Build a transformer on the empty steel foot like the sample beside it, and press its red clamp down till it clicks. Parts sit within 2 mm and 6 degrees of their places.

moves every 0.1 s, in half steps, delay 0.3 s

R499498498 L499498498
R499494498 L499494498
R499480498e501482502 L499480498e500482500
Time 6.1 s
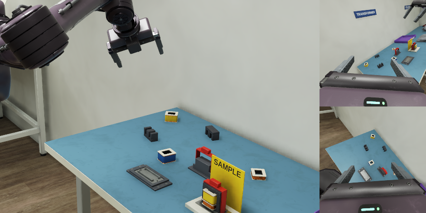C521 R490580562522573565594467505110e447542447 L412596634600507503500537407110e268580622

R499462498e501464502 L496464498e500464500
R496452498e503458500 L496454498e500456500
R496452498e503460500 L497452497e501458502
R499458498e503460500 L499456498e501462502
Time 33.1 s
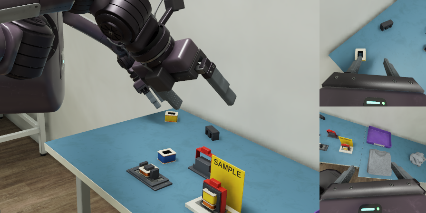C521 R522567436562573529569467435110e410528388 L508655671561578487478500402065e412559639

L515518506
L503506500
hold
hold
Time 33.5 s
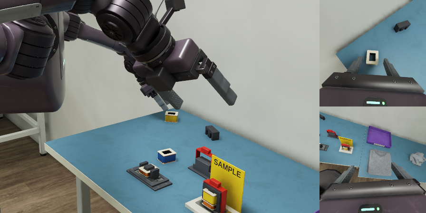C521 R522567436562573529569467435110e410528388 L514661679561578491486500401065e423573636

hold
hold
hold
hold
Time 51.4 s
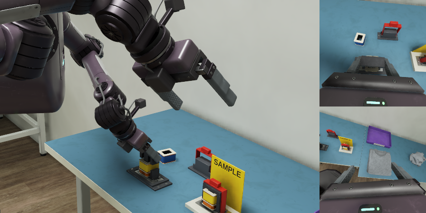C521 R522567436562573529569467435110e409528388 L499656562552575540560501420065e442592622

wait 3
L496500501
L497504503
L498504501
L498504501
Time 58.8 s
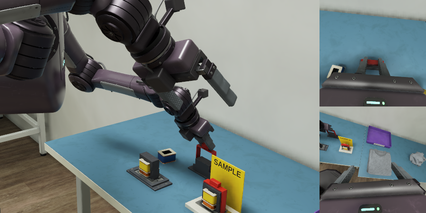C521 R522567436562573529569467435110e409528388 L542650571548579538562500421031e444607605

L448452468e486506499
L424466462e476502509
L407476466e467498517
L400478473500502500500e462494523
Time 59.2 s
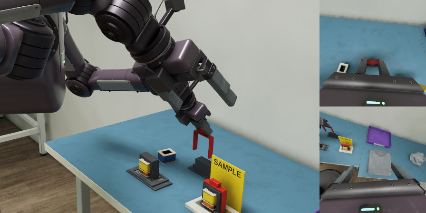C521 R522567436562573529569467435110e409528388 L538636568549579538561500421031e442610602

L398482483e457490530
L400488495e457484536
L410500504e458476540
L424512511501500502500e462470542
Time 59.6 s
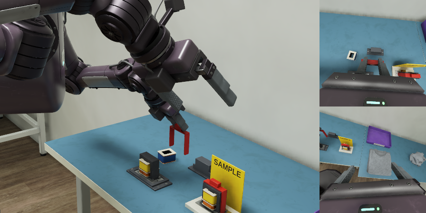C521 R522567436562573529569467435110e409528388 L518631561550578537560499420031e435609606

L452522511e477474532
L479526507e492482519
L493516504e499492508
hold
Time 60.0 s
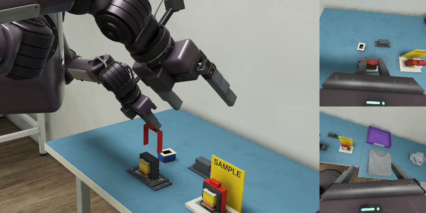C521 R522567436562573529569467435110e410528388 L499632562550578538560500420031e426604615

L498500501
hold
L498500501
L500504500
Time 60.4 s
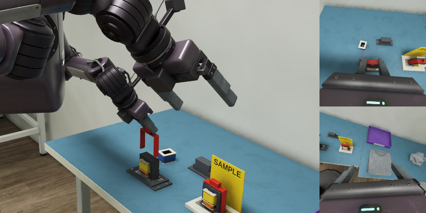C521 R522567436562573529569467435110e410528388 L498635562549578538560500420031e425601618

L499506498497502500500
L499508498
L498510501
L498508501
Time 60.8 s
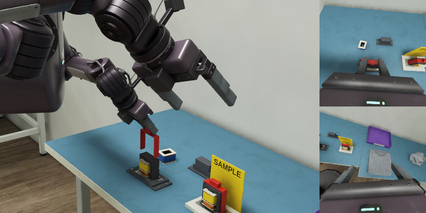C521 R522567436562573529569467435110e410528388 L498635562549579537560500420031e425601618

L497506500
L497506500
L498506501
L498506501
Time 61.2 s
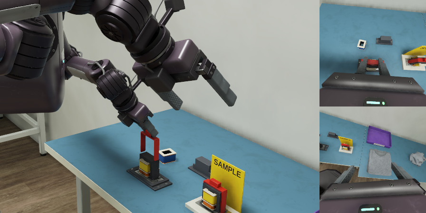C521 R522567436562573529569467435110e410528388 L499637562550579536560499420031e425601618

L498506501
L498504501
hold
hold
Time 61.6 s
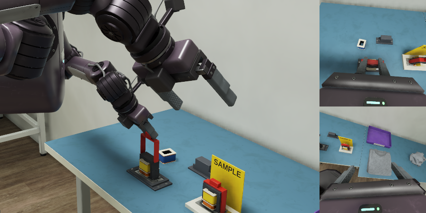C521 R522567436562573529569467435110e410528388 L499639562549579537560500420031e425601618

L496512501
L497524503
L498534504
L497540503
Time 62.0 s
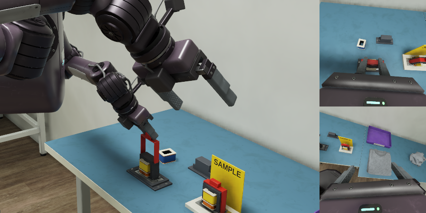C521 R522567436562573529569467435110e410528388 L499640562550579536560499420031e426600619

L498538501
L498532501
L497524500
L497516500
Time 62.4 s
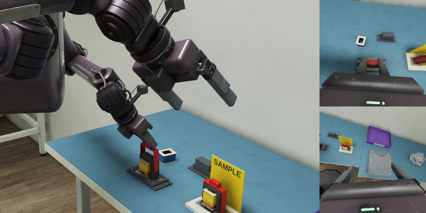C521 R522567436562573529569467435110e410528388 L498648562550579537560499420031e429598620

L497512500
L498512501
L498514501
L498514501
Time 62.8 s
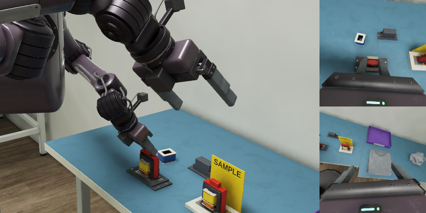C521 R522567436562573529569467435110e409528388 L498653562550579536560500420031e432597621

L498520501500500500500
L498522501
L498522501
hold
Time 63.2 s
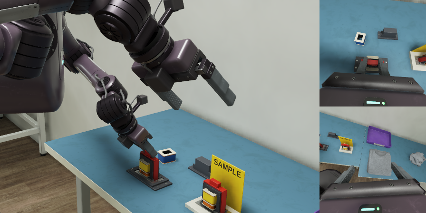C521 R521567436562573529569467435110e410528388 L499654562550578537560500420031e434596621

hold
L498512501
L497502500498500504517
L497500500
hold
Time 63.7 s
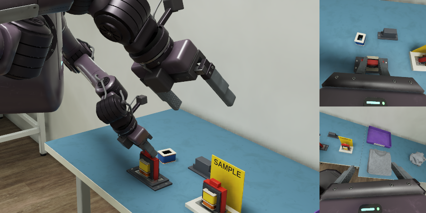C521 R521567436562573529569467435110e410528388 L499654562550578538560500420031e435596621

hold
hold
hold
L496498501
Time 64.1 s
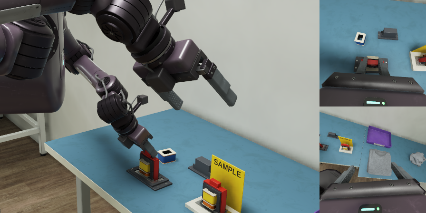C521 R522567436562573529569467435110e410528388 L499654562550578537560500420035e434597621

L494488499
L489474496500500500532
L479452487
L468436477
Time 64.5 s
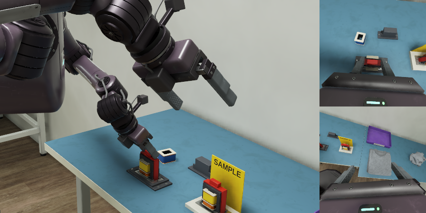C521 R522567436562573529569467435110e409528388 L498654562549579537560500420048e433597620

L457432470
L455440467
L464458475
L477476485
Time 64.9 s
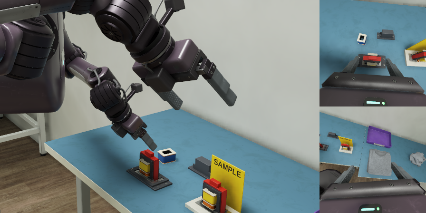C521 R522567436562573529569467435110e409528388 L494644559549579537560500420080e429600619

L488488495
hold
L498500501
hold
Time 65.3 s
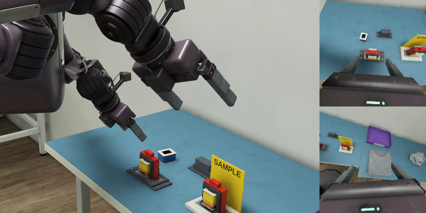C521 R522567436562573529569467435110e410528388 L487634553549579537560500420080e428603615

hold
hold
hold
hold
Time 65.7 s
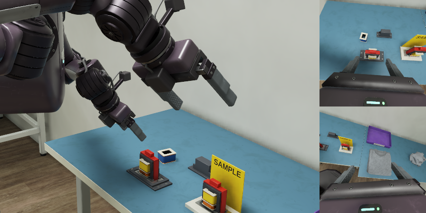C521 R522567436562573529569467435110e410528388 L486634553549579537560500420080e428604615

hold
hold
hold
hold
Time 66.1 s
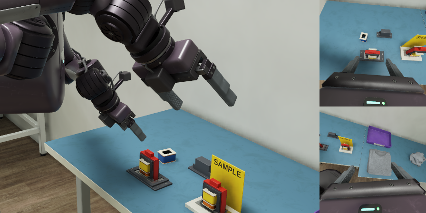C521 R522567436562573529569467435110e410528388 L486634553549579537560500420080e428604615

done
